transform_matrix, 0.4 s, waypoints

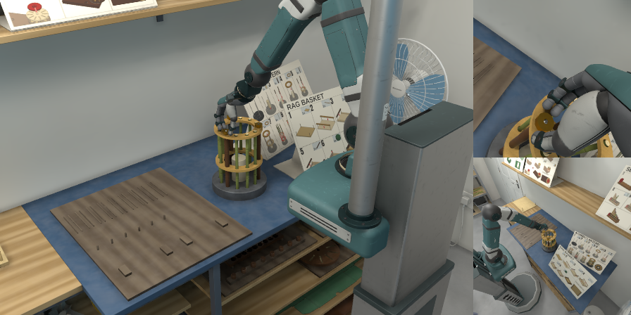R 550 39 1100, 2 11 -99, 99 -11 1, 32, tips 15 23 124, 24 70 125, 7 70 125. Base. Camera -541 906 1764, 67 -56 -48, -65 -76 -2
matrix: 0.104 0.994 0.017 0.550 0.989 -0.105 0.108 0.039 0.109 0.005 -0.994 1.100; gripper: 0.032; thumb: 0.015 0.023 0.124; index: 0.024 0.070 0.125; middle: 0.007 0.070 0.125
base: 0.000 0.000 0.000

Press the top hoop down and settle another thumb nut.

matrix: -0.120 0.993 0.009 0.551 0.992 0.121 -0.043 0.040 -0.044 0.004 -0.999 1.100; gripper: 0.033; index: 0.024 0.071 0.125; middle: 0.006 0.071 0.125
